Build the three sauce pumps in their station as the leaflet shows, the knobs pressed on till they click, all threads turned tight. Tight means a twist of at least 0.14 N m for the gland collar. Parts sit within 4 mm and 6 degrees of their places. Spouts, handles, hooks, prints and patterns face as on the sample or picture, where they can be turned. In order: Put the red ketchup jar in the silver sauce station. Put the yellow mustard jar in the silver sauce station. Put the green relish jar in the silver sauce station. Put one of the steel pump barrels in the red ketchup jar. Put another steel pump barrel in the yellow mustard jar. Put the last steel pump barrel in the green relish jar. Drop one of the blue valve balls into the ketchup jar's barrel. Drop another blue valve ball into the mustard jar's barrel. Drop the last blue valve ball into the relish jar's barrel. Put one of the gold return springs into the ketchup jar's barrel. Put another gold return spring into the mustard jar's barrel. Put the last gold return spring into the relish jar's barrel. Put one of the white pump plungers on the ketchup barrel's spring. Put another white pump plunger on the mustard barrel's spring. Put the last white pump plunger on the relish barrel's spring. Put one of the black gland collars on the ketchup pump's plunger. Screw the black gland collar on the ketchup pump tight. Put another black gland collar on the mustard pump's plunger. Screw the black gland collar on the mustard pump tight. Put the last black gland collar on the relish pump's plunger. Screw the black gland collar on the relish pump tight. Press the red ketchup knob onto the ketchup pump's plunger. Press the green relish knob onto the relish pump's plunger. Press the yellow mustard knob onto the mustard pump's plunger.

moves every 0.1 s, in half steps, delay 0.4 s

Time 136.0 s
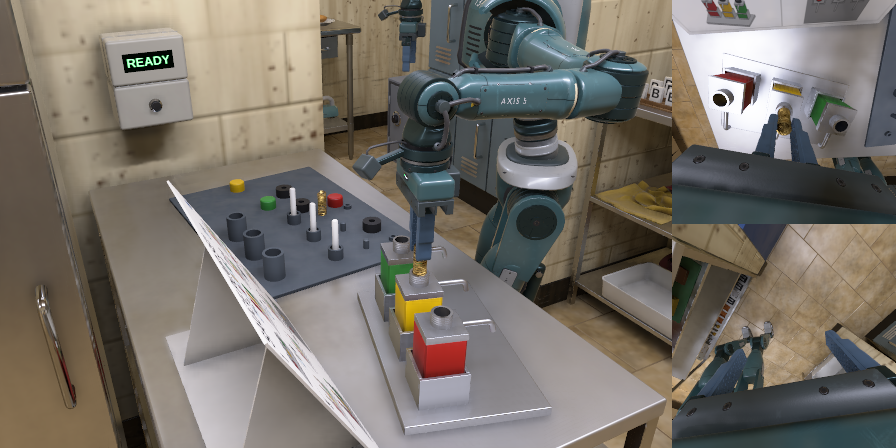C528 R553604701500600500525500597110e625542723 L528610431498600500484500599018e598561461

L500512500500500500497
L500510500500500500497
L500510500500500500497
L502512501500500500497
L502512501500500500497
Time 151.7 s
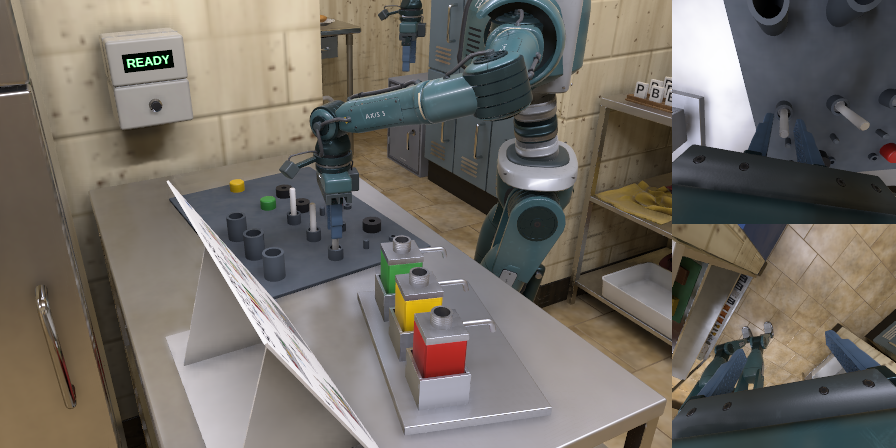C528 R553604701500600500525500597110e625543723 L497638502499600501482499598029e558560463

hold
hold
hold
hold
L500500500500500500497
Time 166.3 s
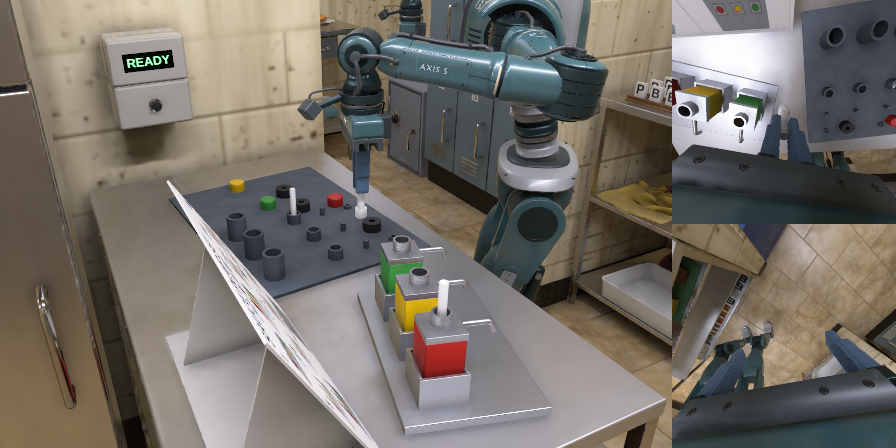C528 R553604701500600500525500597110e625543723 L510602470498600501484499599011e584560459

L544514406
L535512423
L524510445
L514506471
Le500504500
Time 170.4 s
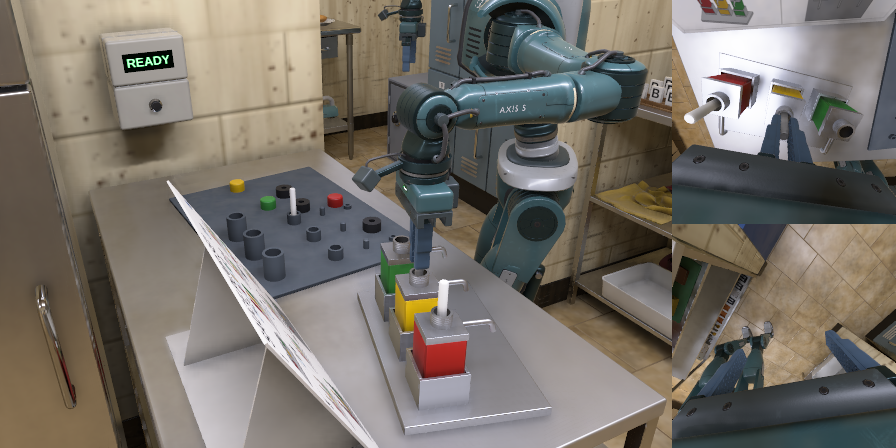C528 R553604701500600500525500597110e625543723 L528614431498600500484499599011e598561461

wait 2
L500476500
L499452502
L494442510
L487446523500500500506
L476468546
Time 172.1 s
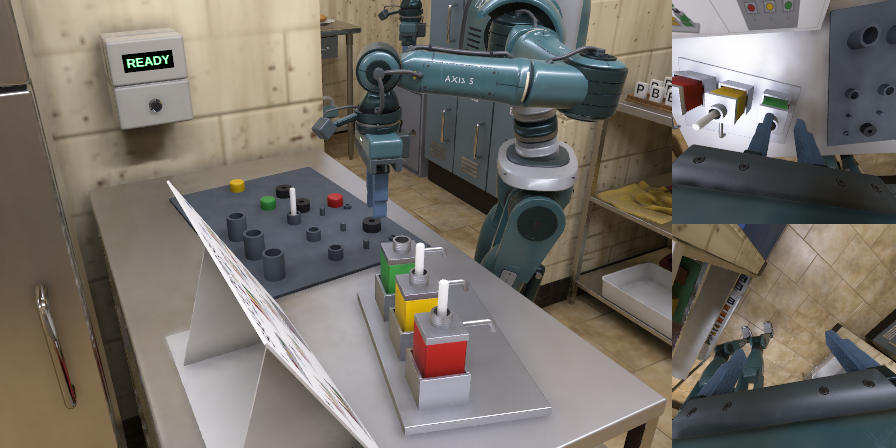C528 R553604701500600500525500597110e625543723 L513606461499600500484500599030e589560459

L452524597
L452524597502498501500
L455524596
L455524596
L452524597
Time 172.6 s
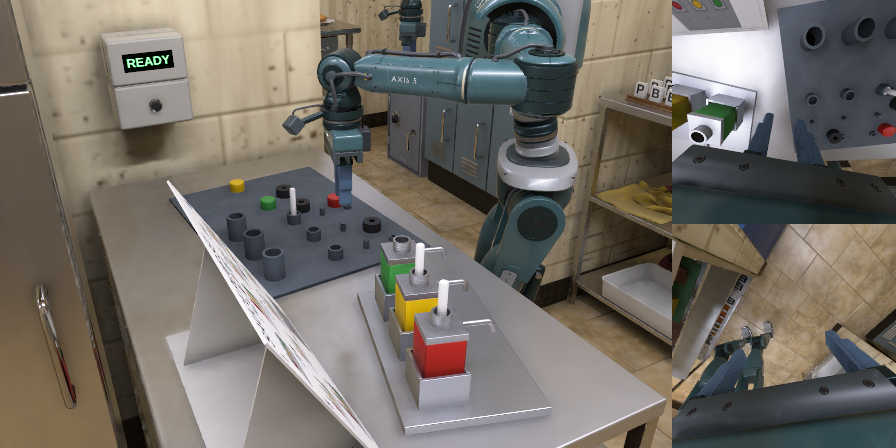C528 R553604701500600500525500597110e625543723 L501613487499600500484500599030e571558460

L451524599501500498500e410502545
L452524597e412500553
L452524597e419500557
L456524593e425510563
L465518574e445512552
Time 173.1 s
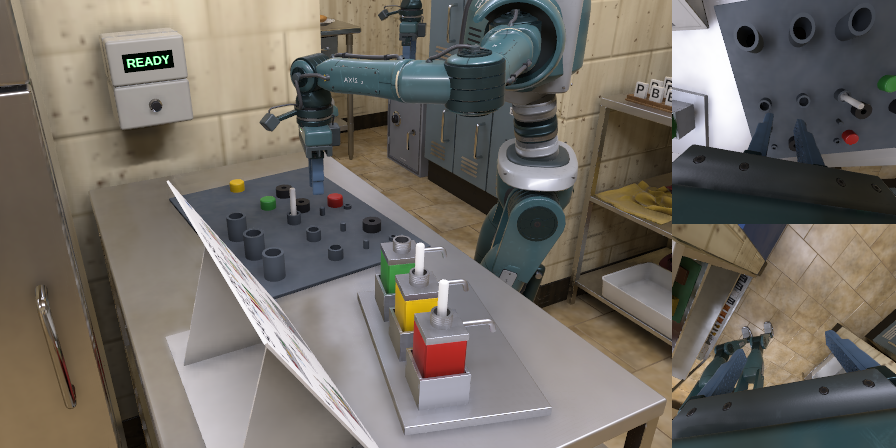C528 R553604701500600500525500597110e625543723 L488619513499600501483499598030e548560468

L474512554e461506540
L487506527
L495502509
hold
hold
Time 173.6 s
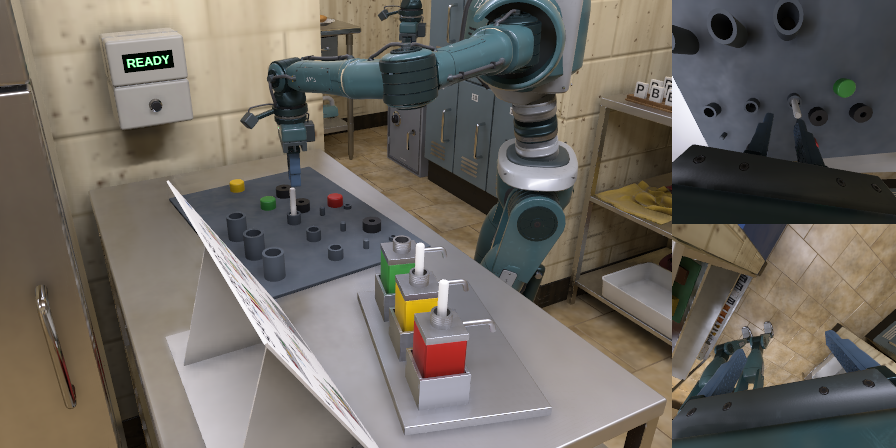C528 R553604701500600500525500597110e625542723 L476625537500600501483499598030e528561483

L502516497
L504534498
L504546498
L500548500
L500540500
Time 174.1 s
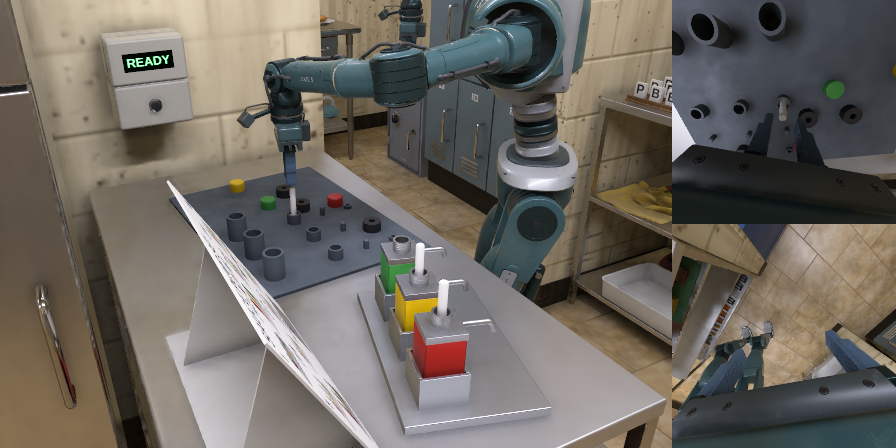C528 R553604701500600500525500597110e625543723 L474627541500600501483499598030e525561486

L500528500
L500514500
hold
hold
L500498500500500500479
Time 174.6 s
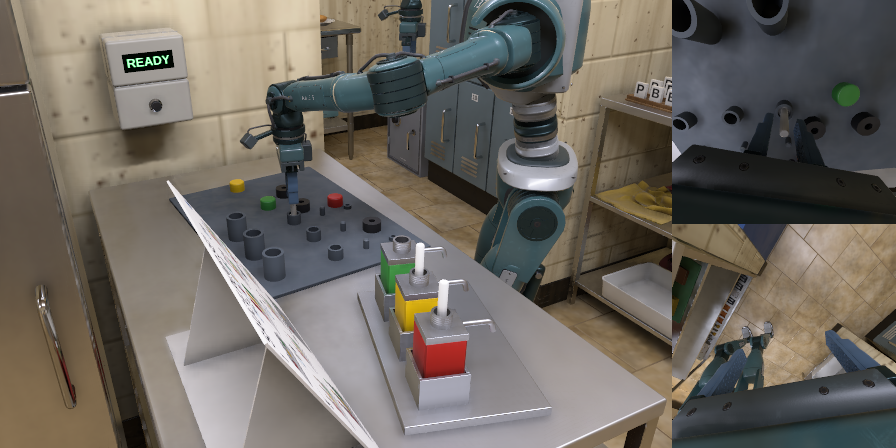C528 R553604701500600500525500597110e625543723 L475638541500600501483499598030e525565487

hold
hold
hold
hold
hold
L500500500500500500497
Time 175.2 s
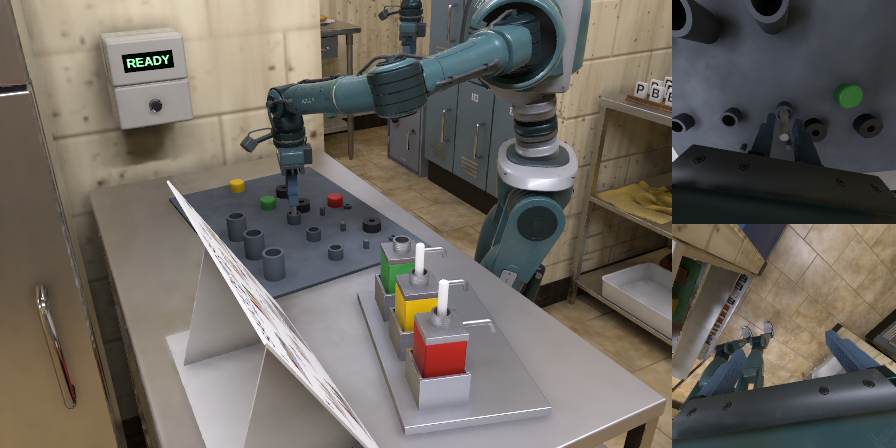C528 R553604701500600500525500597110e625543723 L475639541500600501482499598020e525566487

L500500500500500500497
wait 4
L500478500
L503454495
L513448477
L526456455
L541462431
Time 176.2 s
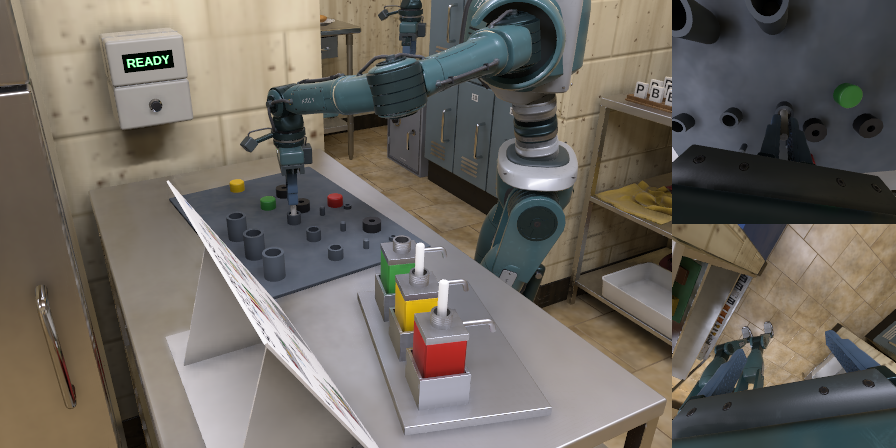C528 R553604701500600500525500597110e625543723 L475638541500600501483499598011e525566487

L548464415
L553464406
L555464407
L555464407500502500500
L553464406
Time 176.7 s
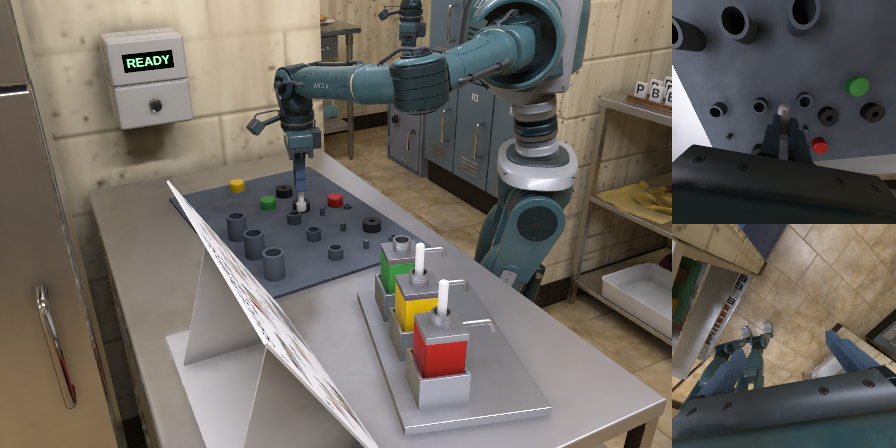C528 R553604701500600500525500597110e625543723 L481626529499600501483499598011e532562478

L555466407
L554466409498500499500
L553466406e587502481
Re500500500 L553464406e588510488
L555464407
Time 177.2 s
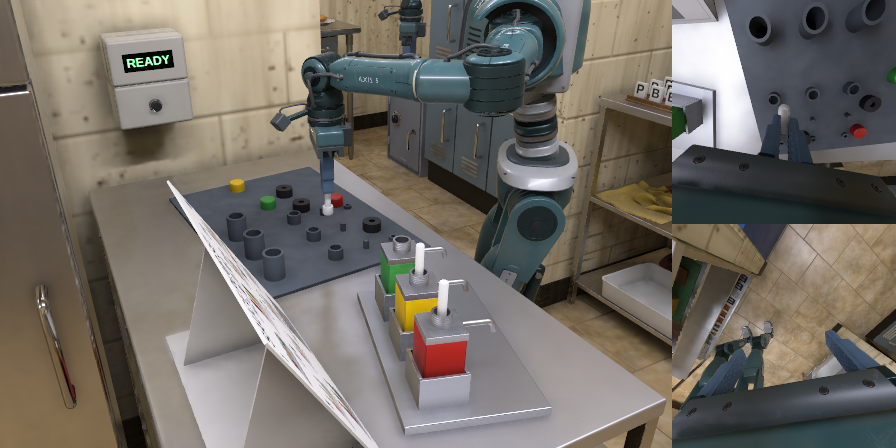C528 R553604701500600500525500597110e625543723 L496617504499600501483498599011e557559464

L552464408
L553466406
L552466408
L550470416
L543476428
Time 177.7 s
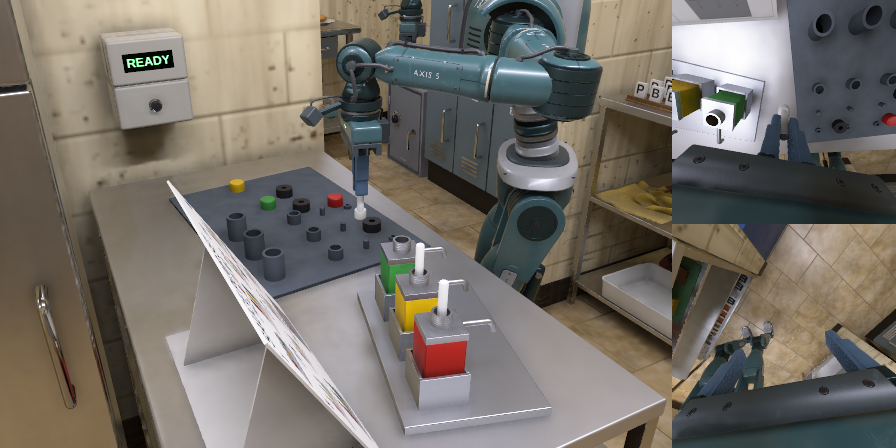C528 R553604701500600500525500597110e625543723 L511607479499600501484499599011e581560459

L528496451e530490503
L513516473e519488504
L504516489
L501506498499502502500
hold
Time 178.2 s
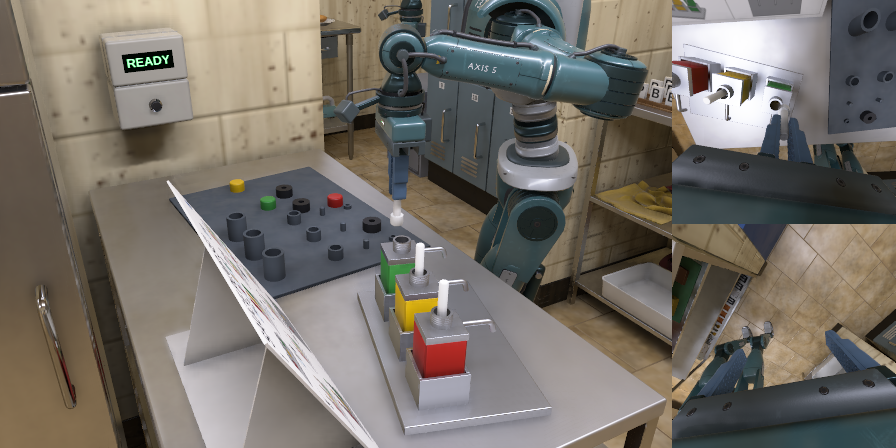C528 R553604701500600500525500597110e625543723 L523600458499600501484499599011e597560460

L500500500
hold
L500504500
L500508500
L500510500
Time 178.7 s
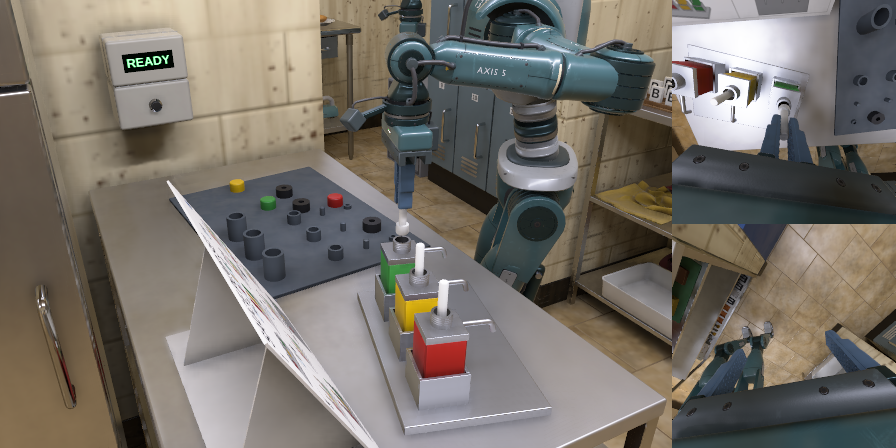C528 R553604701500600500525500597110e625543723 L525602455498600500485499599011e600558461

L500510500
L502512501
L500512500
L500512500
L500512500
L500512500
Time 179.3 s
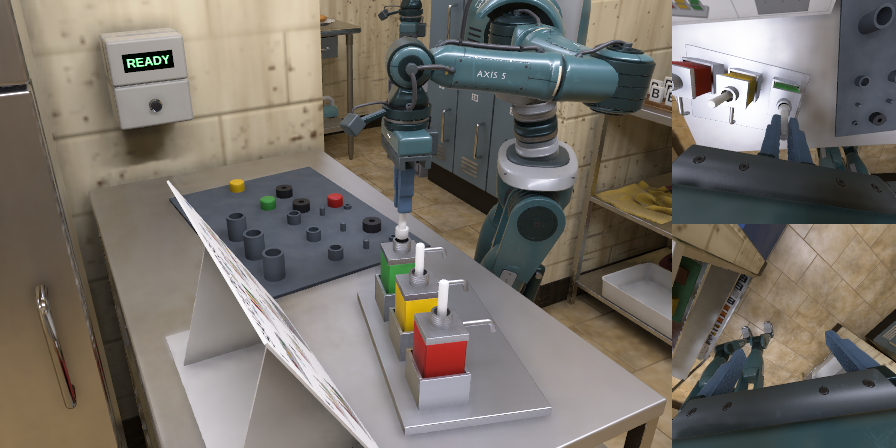C528 R553604701500600500525500597110e625543723 L524604455498600500484499599011e600558461

L500514500
L500514500
L500516500
L500516500
L500516500
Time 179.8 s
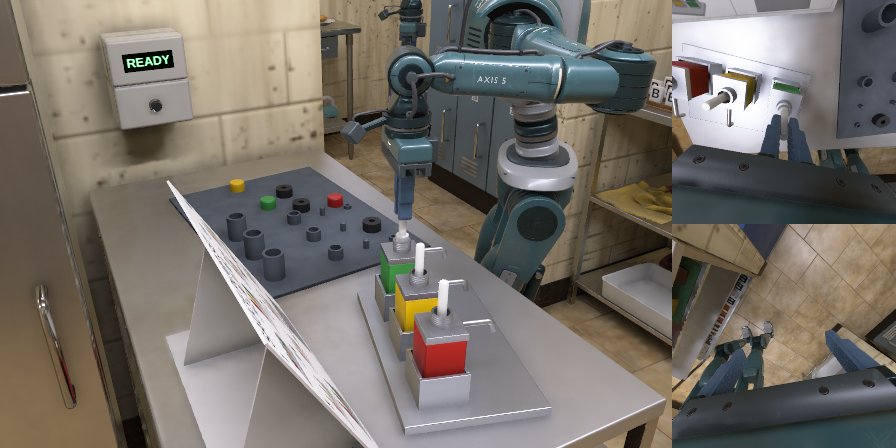C528 R553604701500600500525500597110e625543723 L525607455498600500484500599011e600558461

L500514500
L500514500
L503516499
L503516499
L500516500
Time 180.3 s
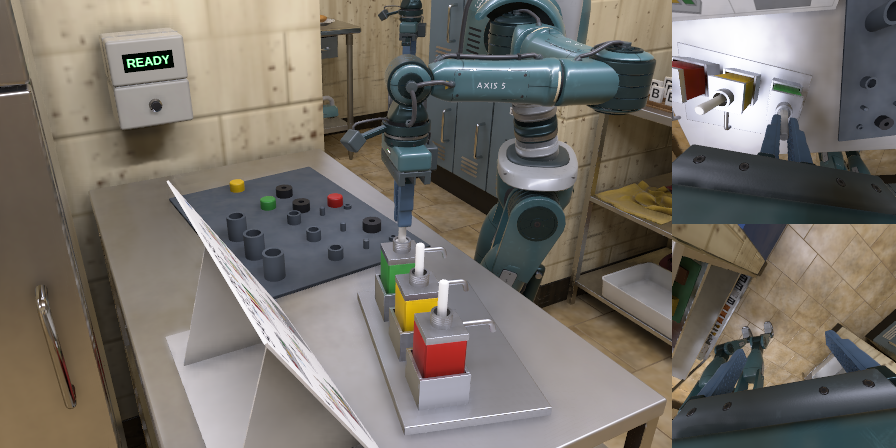C528 R553604701500600500525500597110e625543723 L524610455498600500484500599011e600558461

L500514500
hold
hold
L500500500500500500500
hold
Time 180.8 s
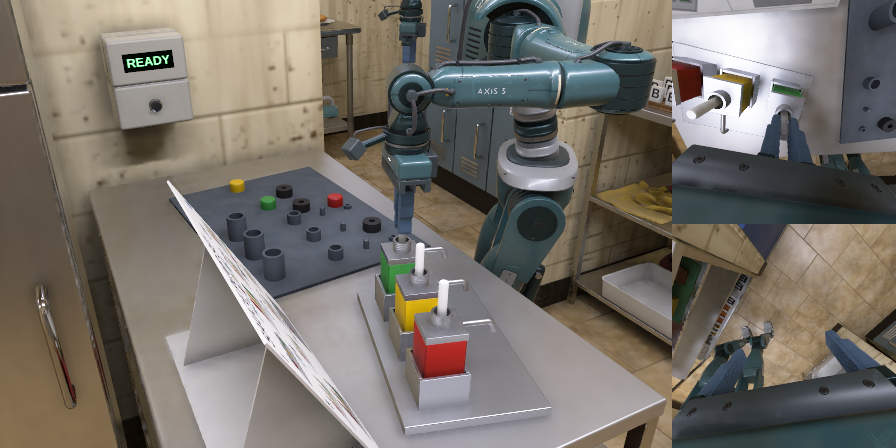C528 R553604701500600500525500597110e625543723 L525613455498600500484500599011e601558461

hold
hold
L500500500500500500513
hold
hold
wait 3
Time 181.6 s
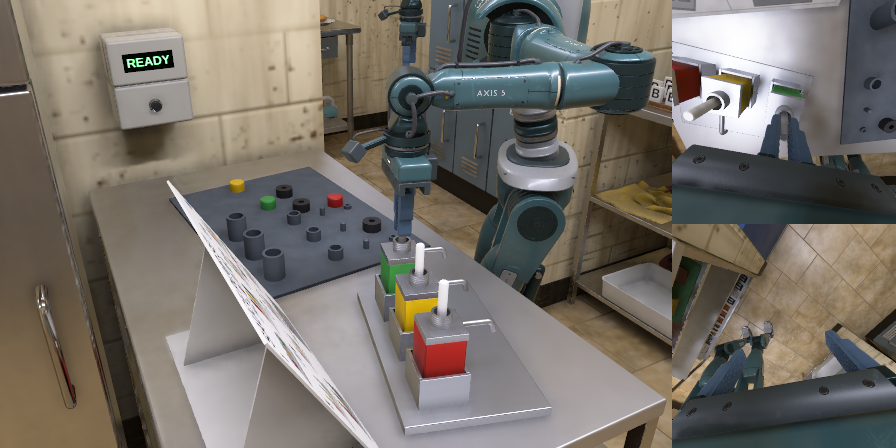C528 R553604701500600500525500597110e625543723 L525614455498600500484500599015e601558461

L500478500
L499454502
L500440509500504500500
L497440521500508500534
L494458547500518500500
L492484574501528498500e486504497
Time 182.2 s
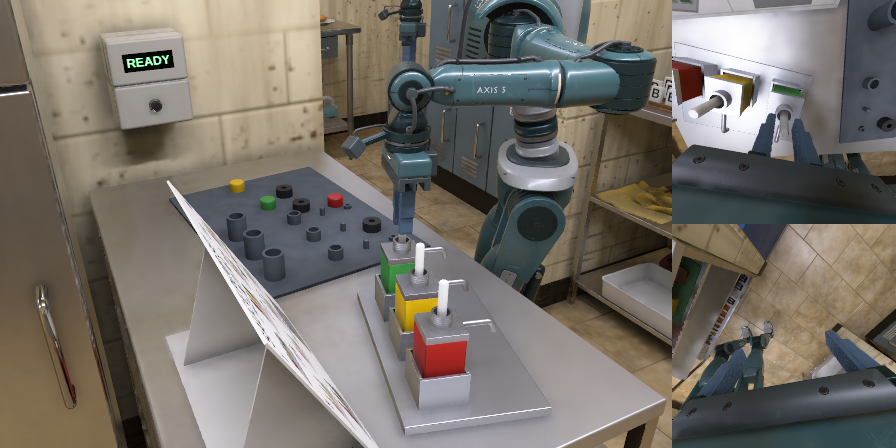C528 R553604701500600500525500597110e625543723 L525611455498600500484500599024e601558461

L491510589501538498500e484508496
L489530595500544500500e477504496
L490546598500550500500e471502495
L492556595500554500500
L491558592500556500500
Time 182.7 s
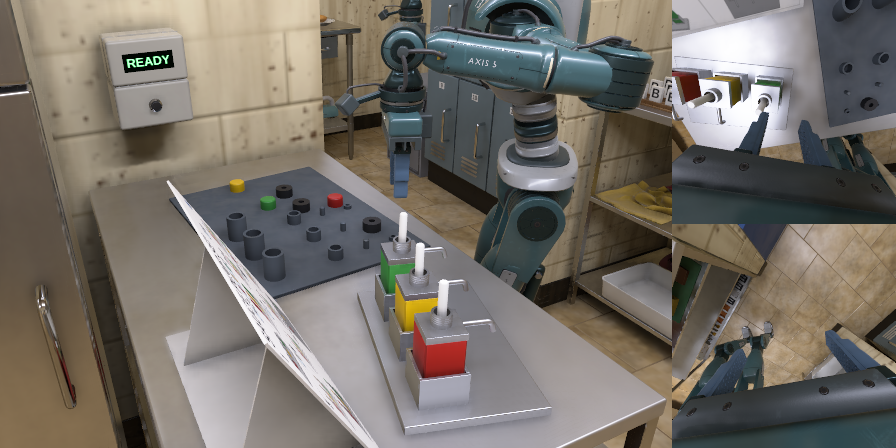C528 R553604701500600500525500597110e625543723 L523600467498600500501500600047e599557461

L491558592501556498500
L491558592501556498500
L491558589500554500500
L491558589500552500500
L491558592502550501500
